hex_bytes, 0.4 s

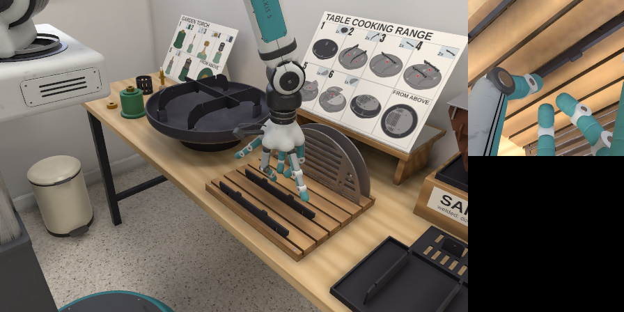R 115 493 716, 3 100 3, 76 -4 65, 22, tips 0 -19 147, 112 -36 130, 11 16 147, -11 16 147, -111 -36 131. Base. Camera 568, 1 53 85, 100 -1 0

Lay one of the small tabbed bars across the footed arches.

80B7F686F800800800DBA800800800800800800800800800800800800800800800800800800
